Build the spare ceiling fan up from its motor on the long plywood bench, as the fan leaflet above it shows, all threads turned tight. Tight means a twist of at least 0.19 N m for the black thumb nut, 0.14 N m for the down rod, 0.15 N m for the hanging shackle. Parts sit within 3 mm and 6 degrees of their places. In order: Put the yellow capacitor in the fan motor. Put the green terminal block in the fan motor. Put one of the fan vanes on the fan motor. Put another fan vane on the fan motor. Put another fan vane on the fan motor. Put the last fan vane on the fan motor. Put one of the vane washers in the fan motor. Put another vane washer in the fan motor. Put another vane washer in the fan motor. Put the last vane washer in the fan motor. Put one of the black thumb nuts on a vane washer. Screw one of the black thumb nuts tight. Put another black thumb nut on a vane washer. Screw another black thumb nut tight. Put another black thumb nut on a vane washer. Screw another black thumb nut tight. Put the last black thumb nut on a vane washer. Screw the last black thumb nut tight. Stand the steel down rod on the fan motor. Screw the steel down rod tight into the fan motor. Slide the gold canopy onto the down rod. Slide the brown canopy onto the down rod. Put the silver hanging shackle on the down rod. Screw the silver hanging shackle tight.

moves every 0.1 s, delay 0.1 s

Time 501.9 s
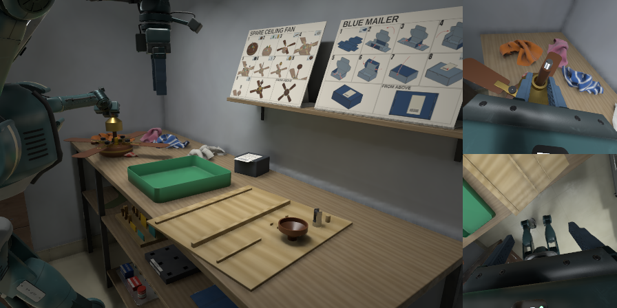C515 R460517440500600501528501404110e427473374 L346568677493550587600500508030e315542563

L500498500
hold
hold
L500503499
L500505498
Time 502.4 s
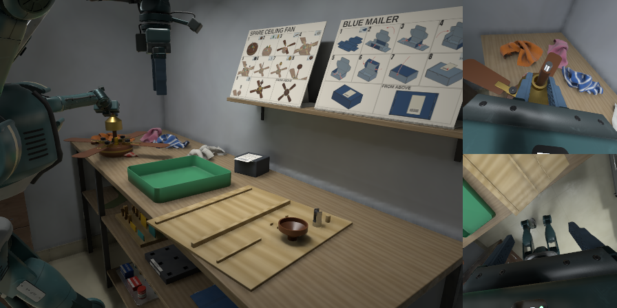C515 R460517440500600501528501404110e427473374 L346567677493549587600500508030e315542563

L499504498
hold
L499501500
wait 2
L499499500
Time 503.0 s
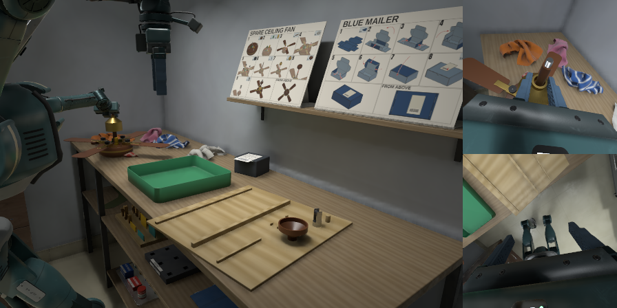C515 R460517440500600501528501404110e427473374 L346568677494549587600500507030e314542563

L499496500
hold
hold
hold
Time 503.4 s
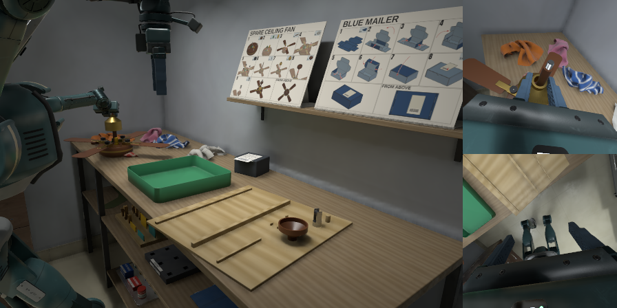C515 R460517440500600501528501404110e427473374 L345567677493550587600500508030e314542563

L501502502
L502505504
hold
L500503501
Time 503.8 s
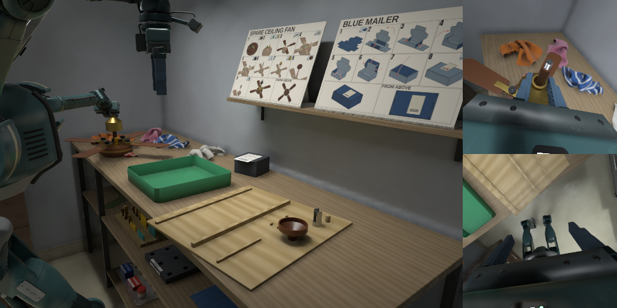C515 R460517440500600501528501404110e427473374 L346568678493549587600500508030e315542564

hold
hold
L500500501
L500497501
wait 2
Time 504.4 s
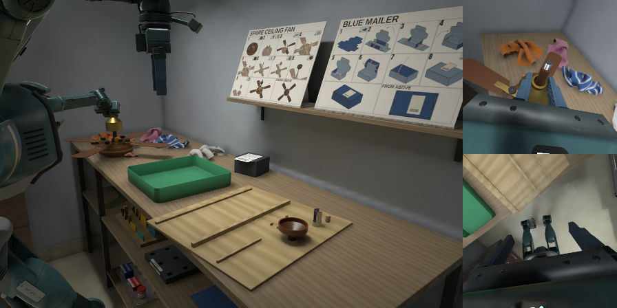C515 R460517440500600501528501404110e427473374 L346567678493550587600500508030e315542564

L500499500
hold
hold
L500502501
L500504502
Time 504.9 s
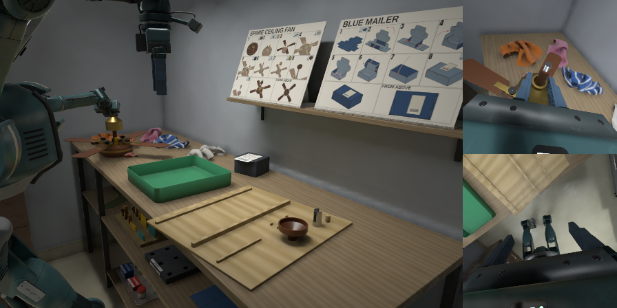C515 R460517440500600501528501404110e427473374 L346567678493549587600500508030e315542564

L500504502
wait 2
L499500502
L499497502
hold
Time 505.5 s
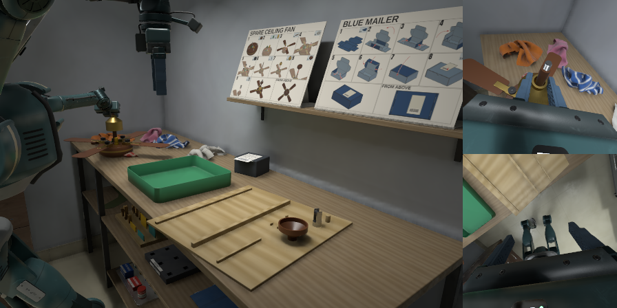C515 R460517440500600501528501404110e427473374 L346568678494550587600500507030e315542564

L500497501501500500500
hold
hold
L500503502
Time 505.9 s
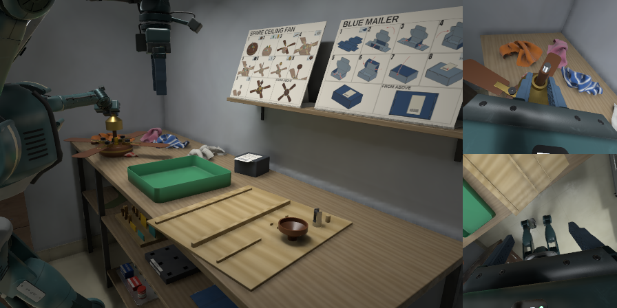C515 R460517440500600501528501404110e427473374 L346567678493550587600500508030e315542564

L500505502501500500500
hold
L499503502
hold
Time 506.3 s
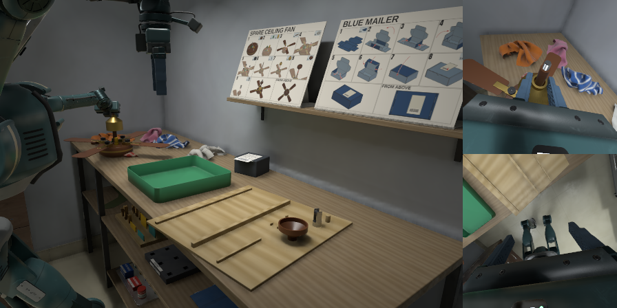C515 R460517440500600501528501404110e427473374 L346568678494549587600500507030e315542564

hold
L499500502
L499497502
hold
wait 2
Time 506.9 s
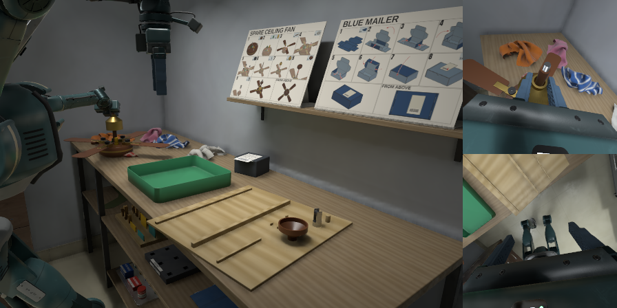C515 R460517440500600501528501404110e427473374 L346567678494549587600500507030e315542564

hold
L499502502
L498505502500500500500
hold
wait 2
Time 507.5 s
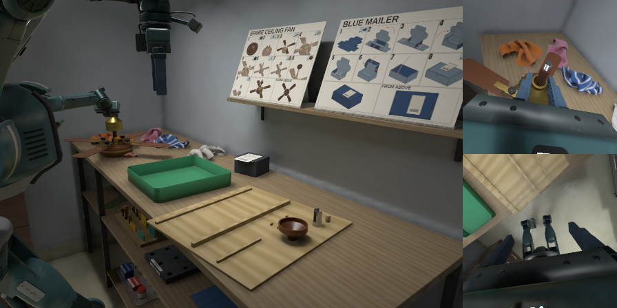C515 R460517440500600501528501404110e427473374 L346568678494549587600500507030e315541564

L499500502
L499497502
hold
L499498501
hold
